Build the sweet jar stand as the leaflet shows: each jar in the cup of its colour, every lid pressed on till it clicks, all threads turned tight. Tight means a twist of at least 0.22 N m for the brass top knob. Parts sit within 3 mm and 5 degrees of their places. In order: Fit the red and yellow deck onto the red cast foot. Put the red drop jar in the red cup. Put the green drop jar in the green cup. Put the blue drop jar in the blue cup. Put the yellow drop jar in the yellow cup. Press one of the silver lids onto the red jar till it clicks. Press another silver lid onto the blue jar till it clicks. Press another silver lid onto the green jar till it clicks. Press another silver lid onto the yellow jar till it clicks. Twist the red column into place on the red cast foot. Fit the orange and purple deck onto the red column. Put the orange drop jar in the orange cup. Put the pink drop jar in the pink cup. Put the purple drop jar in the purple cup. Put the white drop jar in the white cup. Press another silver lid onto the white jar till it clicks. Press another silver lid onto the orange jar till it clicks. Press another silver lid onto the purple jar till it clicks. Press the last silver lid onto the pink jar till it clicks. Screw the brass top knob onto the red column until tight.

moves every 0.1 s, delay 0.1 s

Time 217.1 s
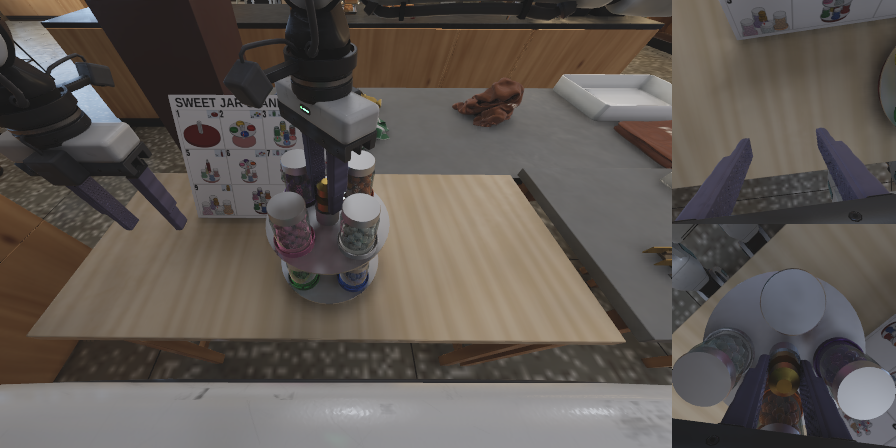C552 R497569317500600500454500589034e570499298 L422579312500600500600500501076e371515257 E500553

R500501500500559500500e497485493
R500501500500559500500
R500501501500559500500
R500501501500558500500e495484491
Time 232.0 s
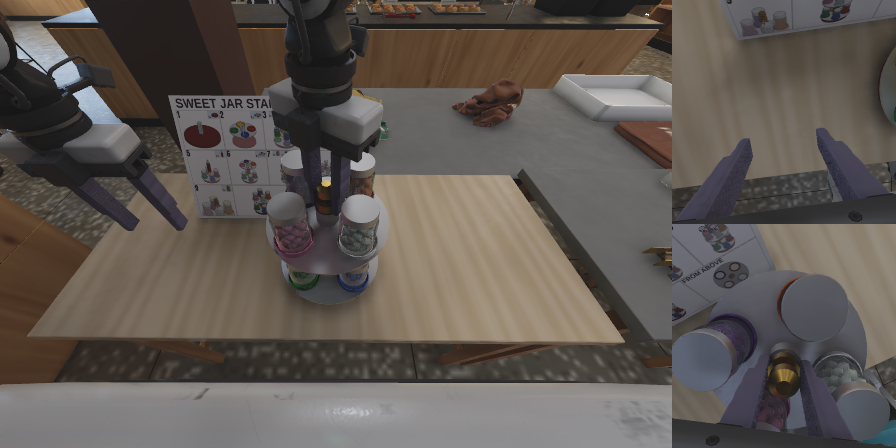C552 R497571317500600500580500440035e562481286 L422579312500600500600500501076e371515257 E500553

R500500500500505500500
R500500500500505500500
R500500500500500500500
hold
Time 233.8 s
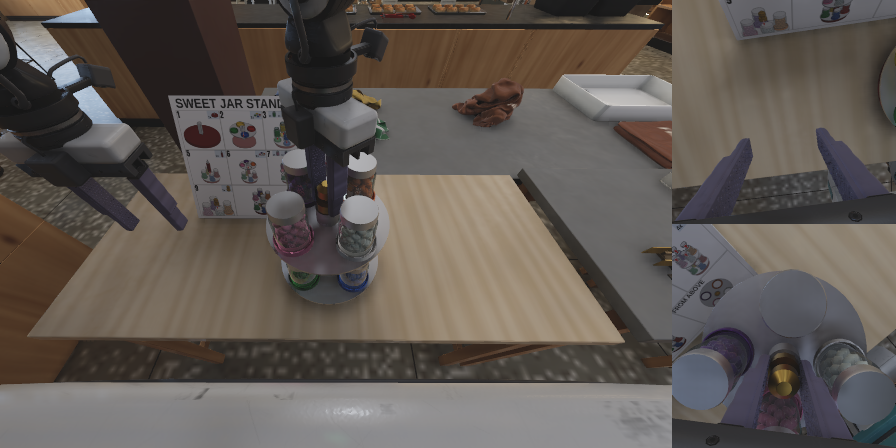C552 R498571317500600500561500421034e561479284 L422579312500600500600500501076e371515257 E500553

R500500500500509500500
R500500501500507500500
R499500500500504500500
R500500500500500500490
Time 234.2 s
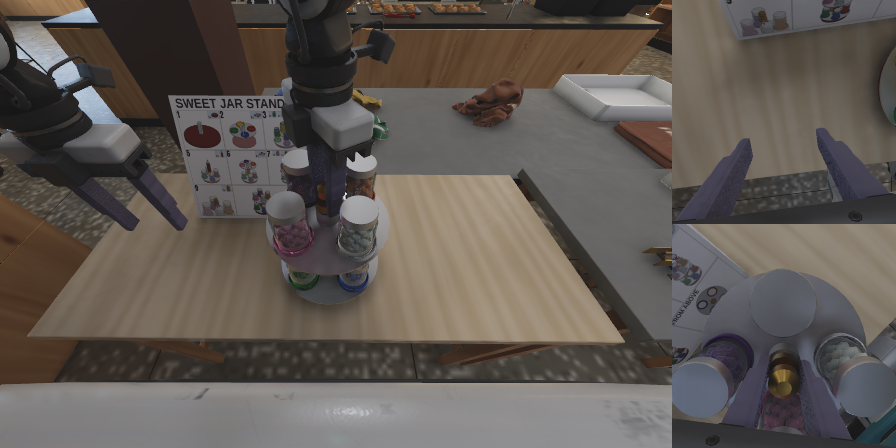C552 R498571317500600500553500415033e560478284 L422579312500600500600500501076e371515257 E500553

hold
hold
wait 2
R500500500500501500500
R500500500500506500500
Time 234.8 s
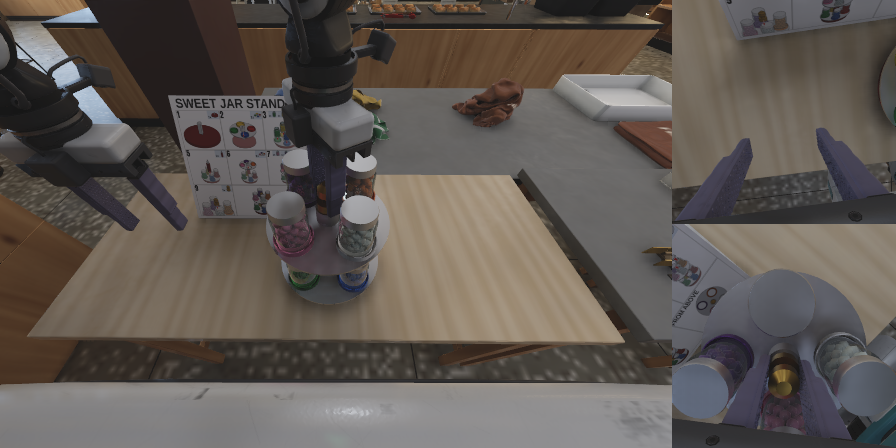C552 R498571317500600500552500415033e560478283 L422579312500600500600500501076e371515257 E500553

R500500500500513500500
R500500500500517500500
R500500500500516500500
R500500500500511500500
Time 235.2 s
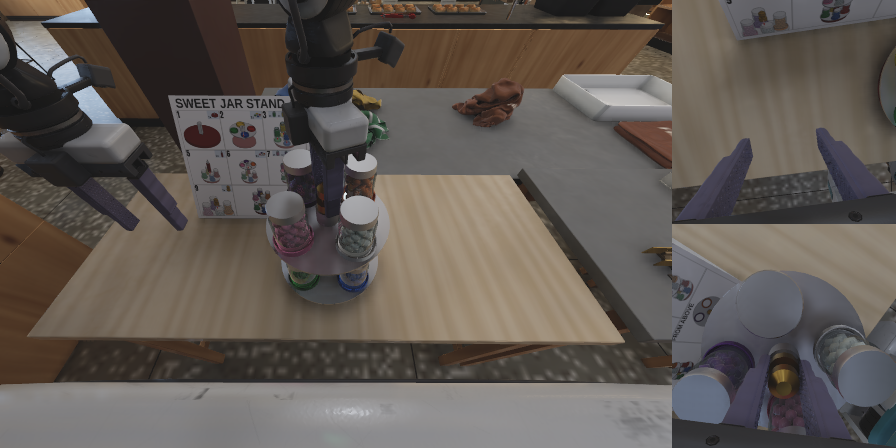C552 R498571317500600500535500406033e559477282 L422579312500600500600500501076e371515257 E500553

R500500500500505500500
R500500500500498500500
R500500500500493500500
R500500500500493500500
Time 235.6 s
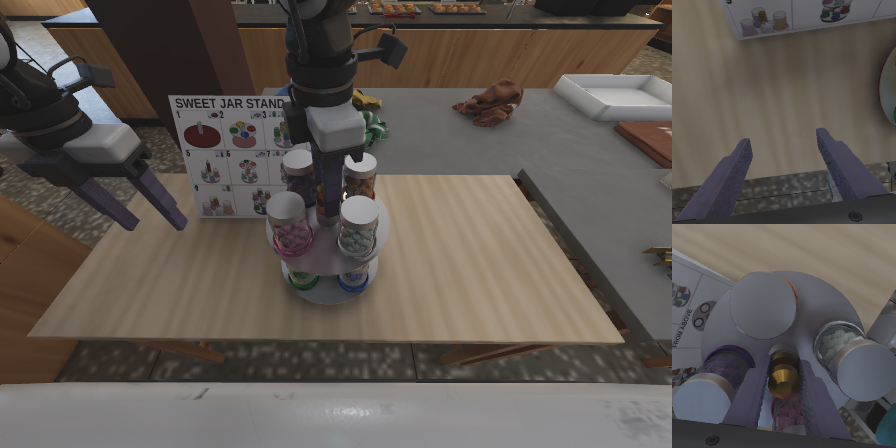C552 R498571317500600500535500406033e559477282 L422579312500600500600500501076e371515257 E500553

hold
hold
R500500500500500500511
hold
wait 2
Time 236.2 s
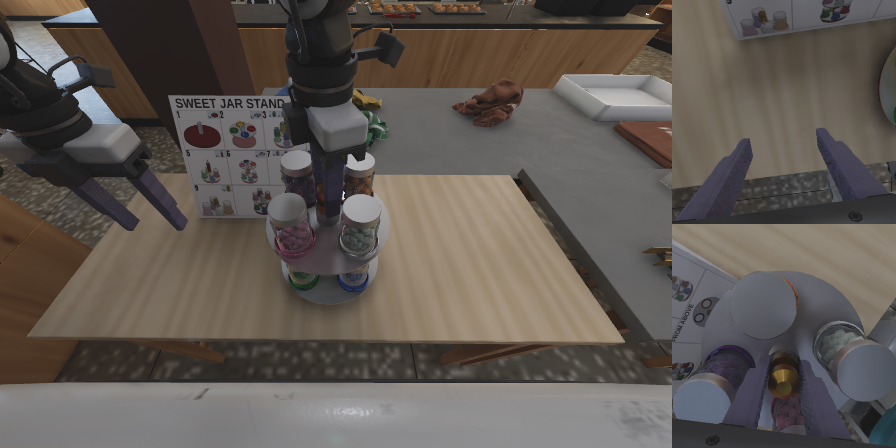C552 R498571317500600500539500408033e559477282 L422579312500600500600500501076e371515257 E500553

hold
hold
R500499500
R500491500
R500481500
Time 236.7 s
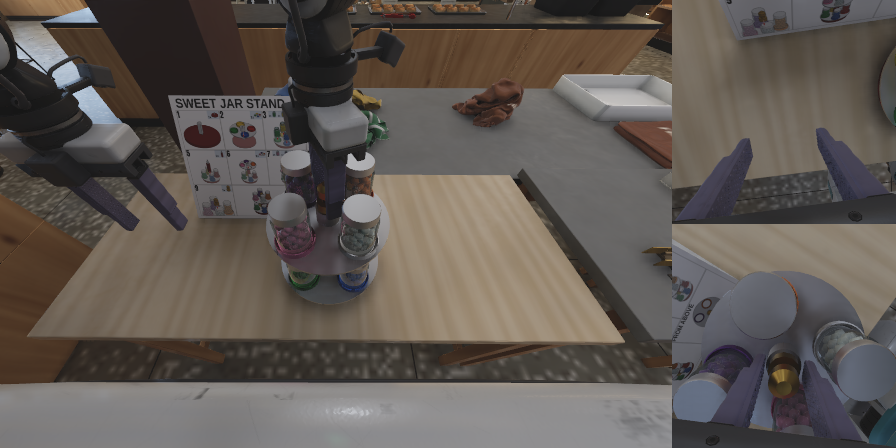C552 R498570317500600500539500408044e559477282 L422579312500600500600500501076e371515257 E500553

R503468500500498500500
R508458500500496500540
R519457498500490500540
R531461497500484500540
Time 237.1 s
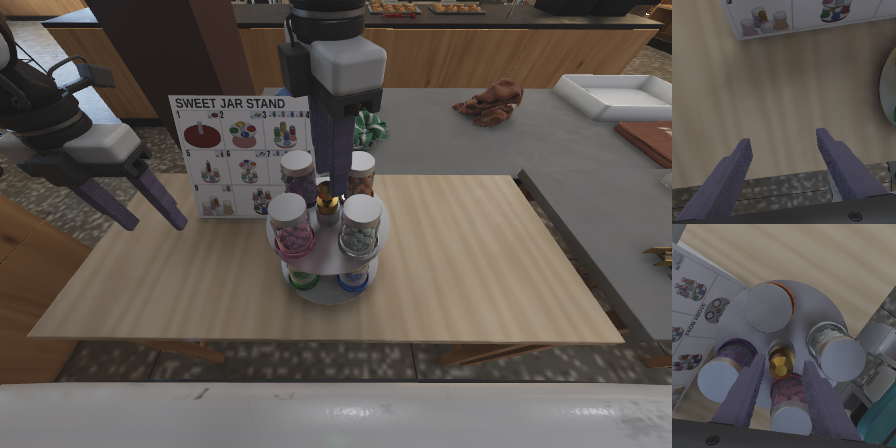C552 R500555317500600500544501410046e562474279 L422579312500600500600500501076e371515257 E500553

R545471496500477500540
R555481496500471499522
R561489495499468499500
R562493495499468499500e554514486
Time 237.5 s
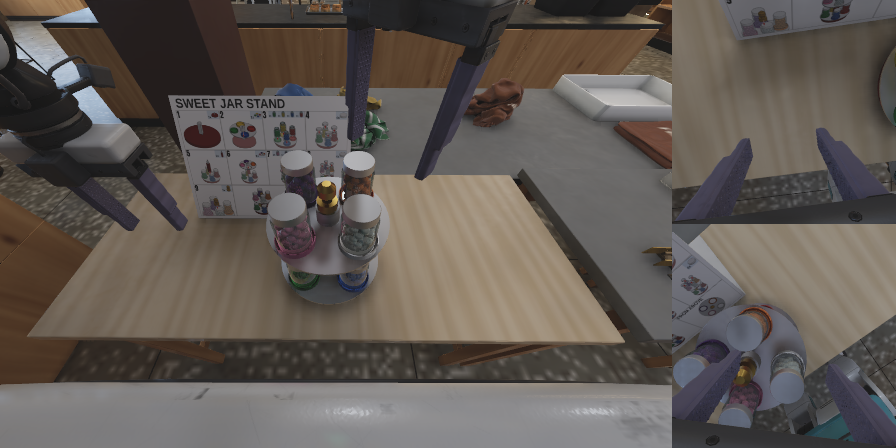C552 R521544315499600501574501433100e581473274 L422579312500600500600500501076e371516257 E500553

R560496495500469499500e550516484
R555497495500471499500e544518485
R544504496500477499500e534518489
R531511498499484499500e523516493
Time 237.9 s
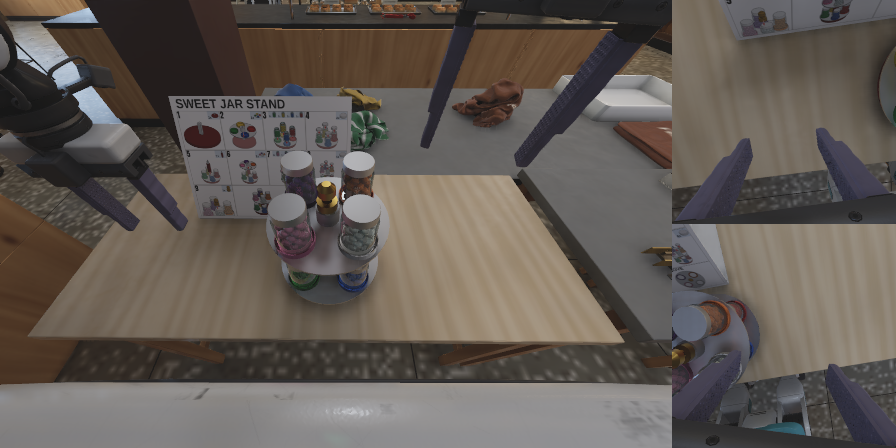C552 R546542313499600501596501472100e604481268 L422579312500600500600500501076e371516257 E500553

R517516499499491499500
R507516500
R502510500500499499500
hold
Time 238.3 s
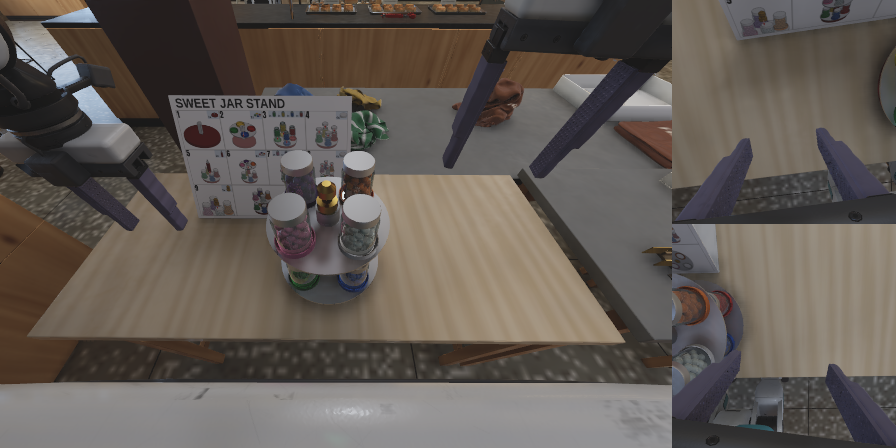C552 R553548313500600500599500483100e611486266 L422579312500600500600500501076e371515257 E500553

R500501500
hold
R499500500500501500460
R491499500500505500460
R481499501500510500460
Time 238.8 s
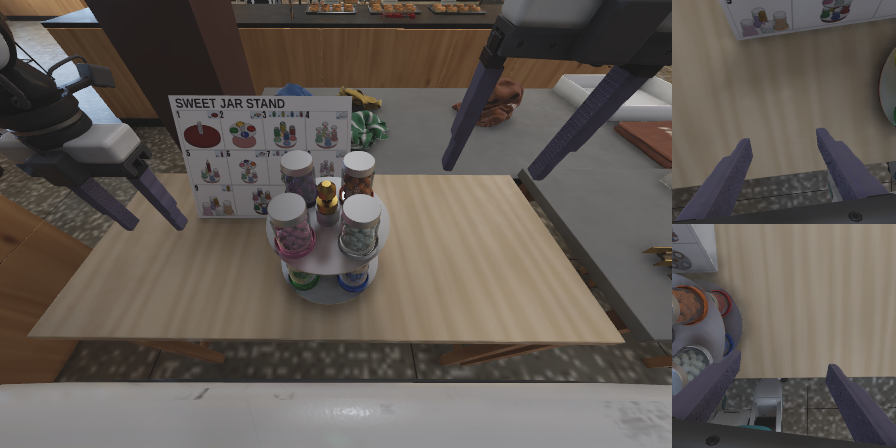C552 R553548313500600500599500483100e611487266 L422579312500600500600500501076e371515257 E500553

R468499503500516500460
R457498505500522500476
R446497505500528500500e454477513
R440497505501532500500
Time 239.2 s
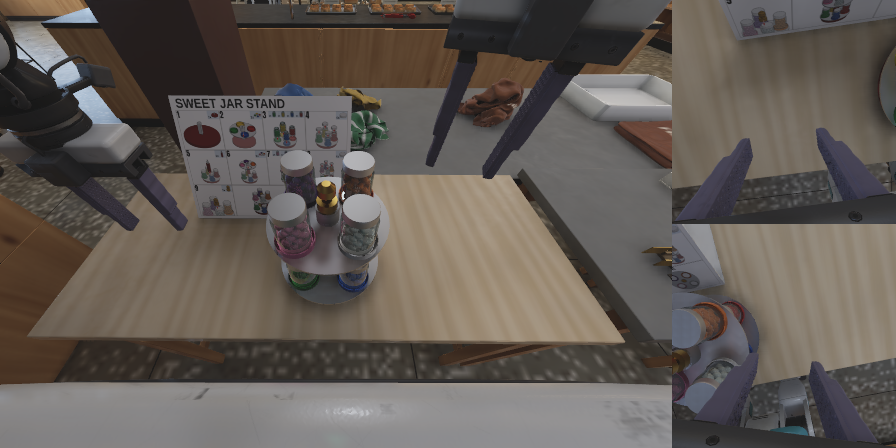C552 R539548314500600500592499461060e601481271 L422579312500600500600500501076e371515257 E500553

R437499505501533500500
R438502505500532501500
R447512505500528501500
R457522504501523501500
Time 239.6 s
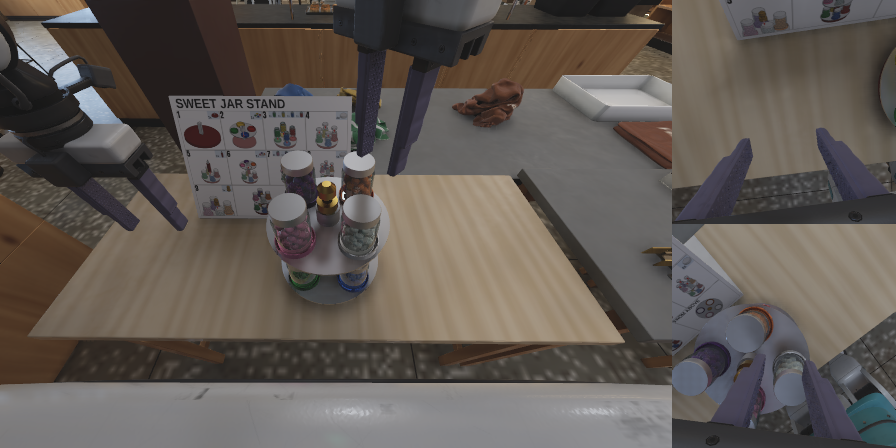C552 R513548316501600500563499422044e575473276 L422579312500600500600500501076e371515257 E500553

R470532503501516501500
R482536502500510501500
R492531501e490505506
R497522500500501501500
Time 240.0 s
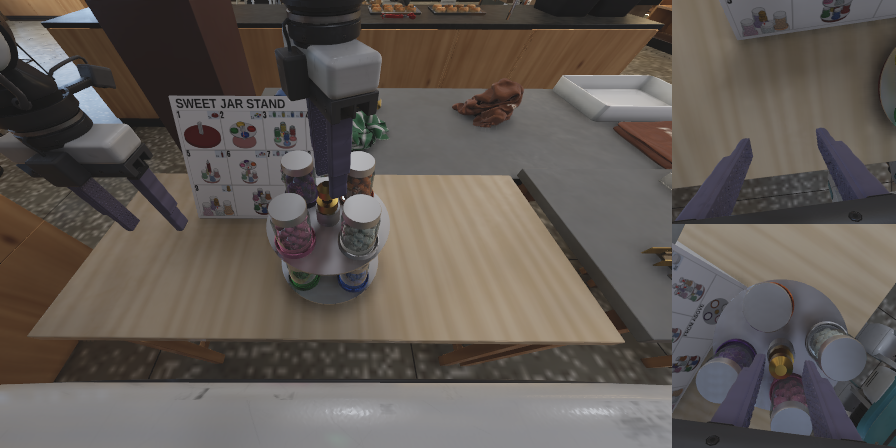C552 R498560317501600500540499408044e561476281 L422579312500600500600500501076e371515257 E500553

R500515500
R500512500
R500511500
R500510500
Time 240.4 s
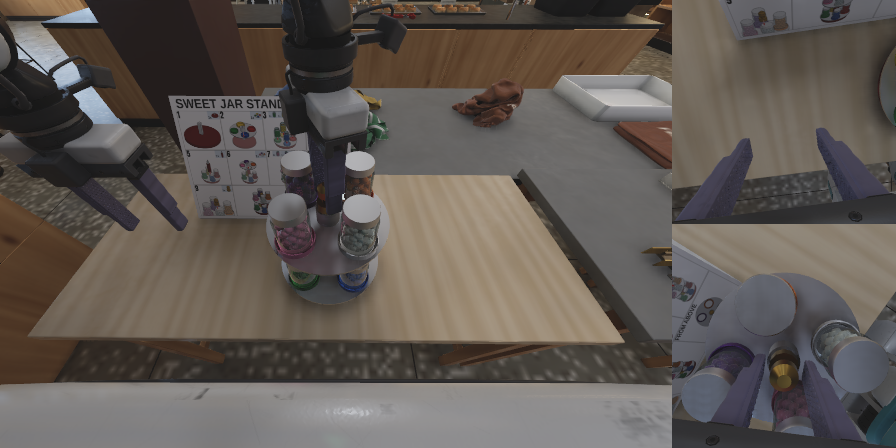C552 R498568317500600500539500408044e559477282 L422579312500600500600500501076e371515257 E500553

R501506500
R500502500501500500460
R500500500501500500460
R500500500500500500460
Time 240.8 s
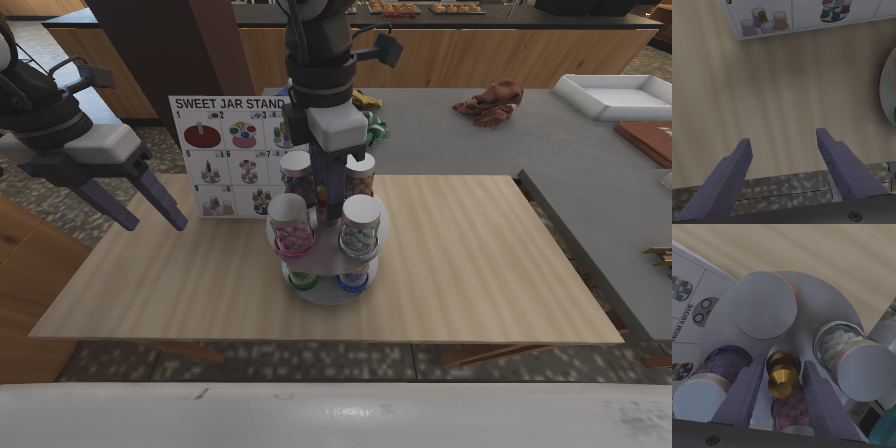C552 R498571317500600500539500408044e559478283 L422579312500600500600500501076e371516257 E500553

hold
R500500500500500500467
hold
hold
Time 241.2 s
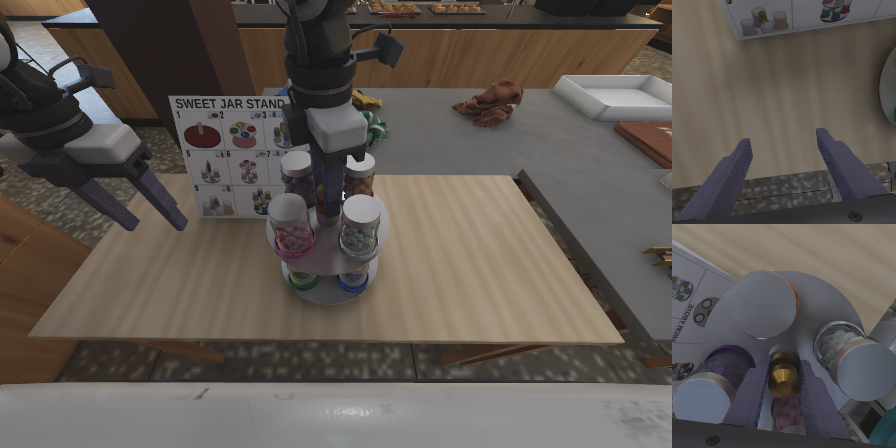C552 R498571317500600500539500408033e559477283 L422579312500600500600500501076e371515257 E500553

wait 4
R500500501500504500500
R500500501500508500500
R500500500500510500500
R501500500500510500500
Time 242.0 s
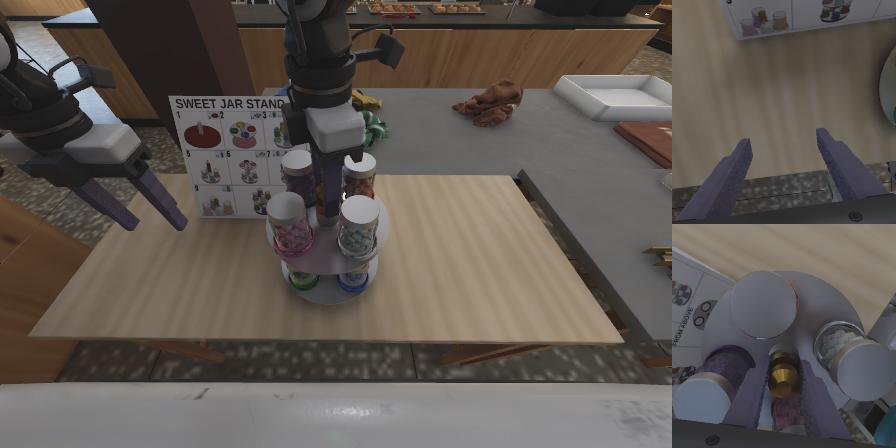C552 R498571317500600500534500406033e559477282 L422579312500600500600500501076e371516257 E500553

R500500501500508500500
hold
hold
R500500501500498500500
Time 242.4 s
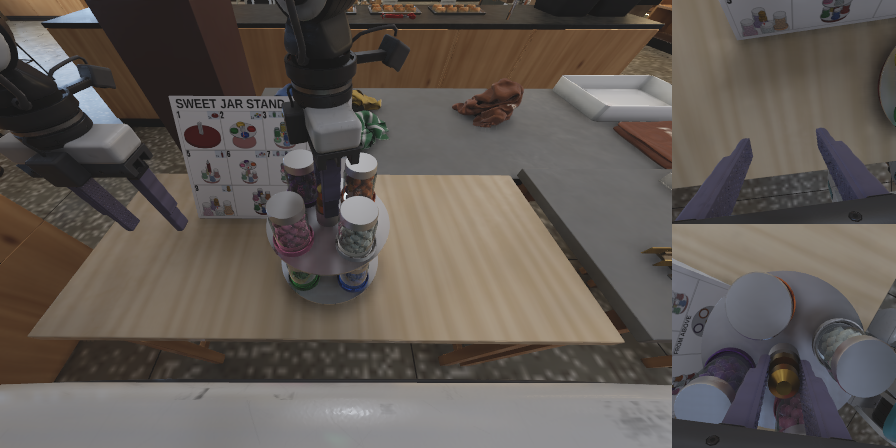C552 R498571317500600500528500404033e558477282 L422579312500600500600500501076e371515257 E500553

R500500501500493500500
R500500501500493500500
R500500500
hold
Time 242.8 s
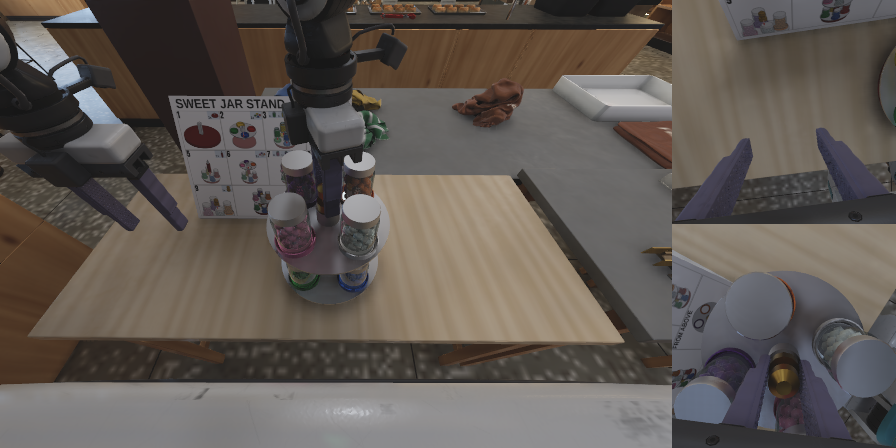C552 R498571317500600500534500406033e559477282 L422579312500600500600500501076e371515257 E500553

hold
R500500500500499500511
hold
hold
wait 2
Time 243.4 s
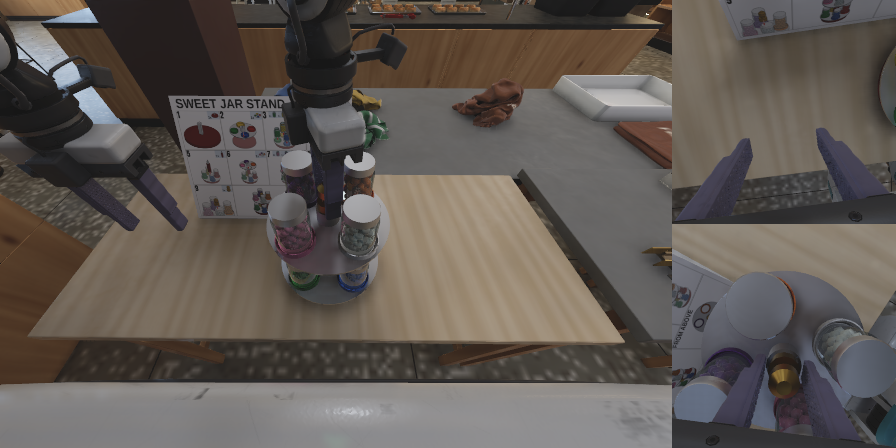C552 R498571317500600500534500406044e559477282 L422579312500600500600500501076e371515257 E500553

hold
R500496500
R500487500
R501474500500499500500
R505462499500498500500
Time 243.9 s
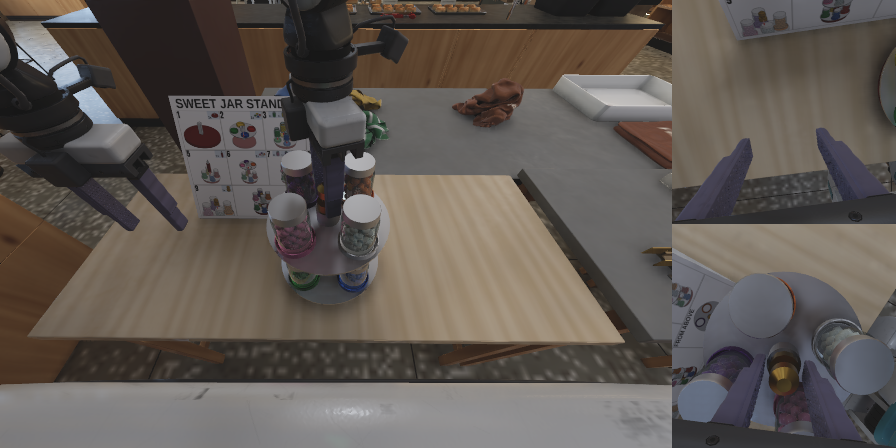C552 R498568317500600500535500406044e559477282 L422579312500600500600500501076e371515257 E500553

R513457499500493500540
R524458498500487500540
R538466496499481500540
R551476495499474500540
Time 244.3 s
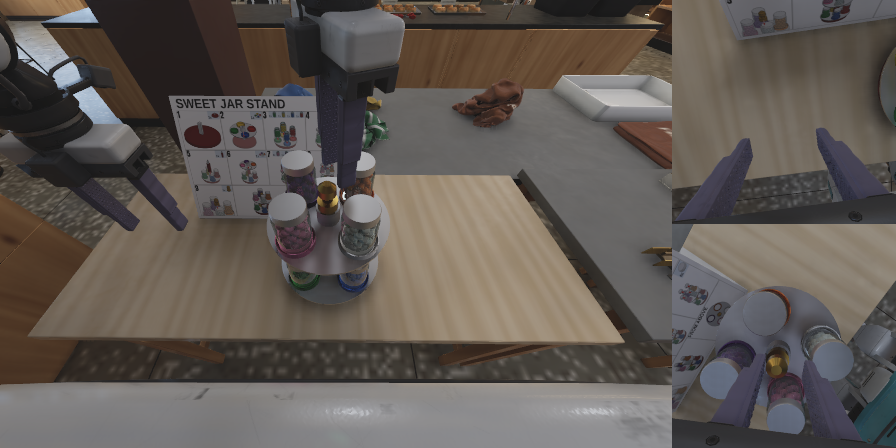C552 R504551317500600501545501411044e567473277 L422579312500600500600500501076e371516257 E500553

R559485495500469500540
R563492495500468499533
R562495495500468499500e551516485
R558496495499469499500e546518484
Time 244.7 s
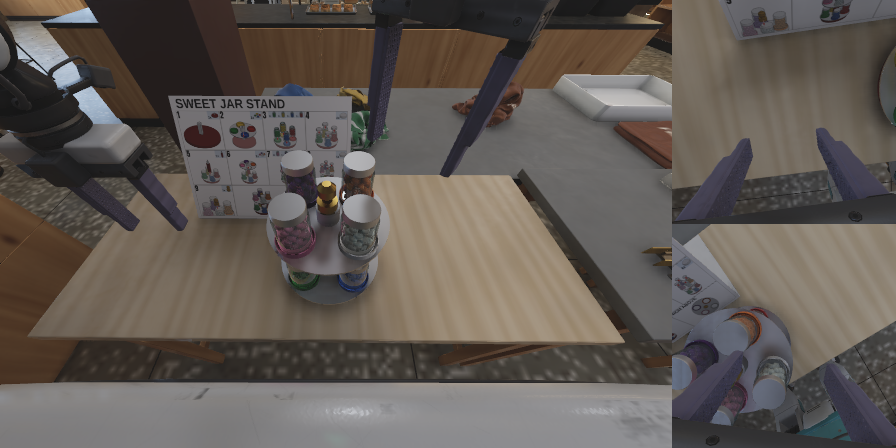C552 R531543314499600501582501443101e596478270 L422579312500600500600500501076e371516257 E500553

R549500495499474499500e538518487
R537507497500481499500
R524514498500488499500
R512517499499494499500
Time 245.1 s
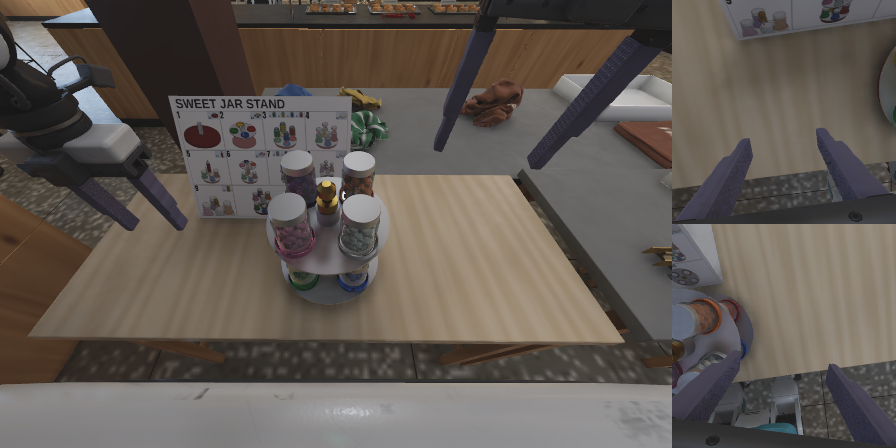C552 R549543313499600501596501473101e608484266 L422579312500600500600500501076e371516257 E500553

R504514500
hold
hold
hold
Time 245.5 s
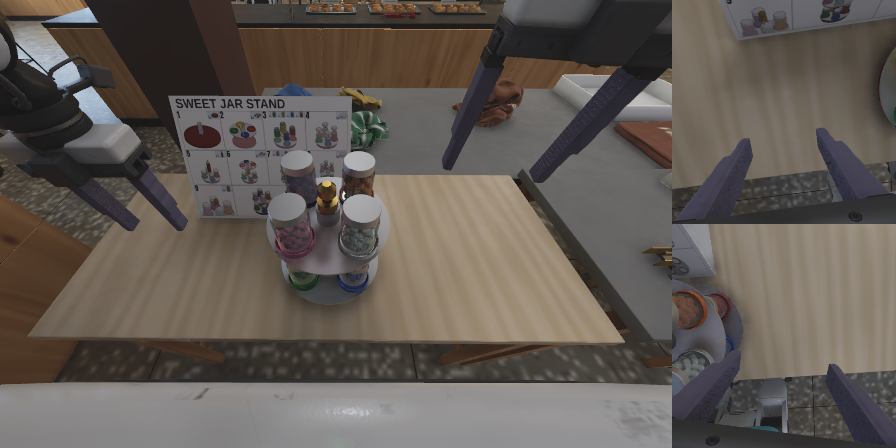C552 R553549312500600500598500478101e612487266 L422579312500600500600500501076e371515257 E500553

hold
R500500500
hold
hold
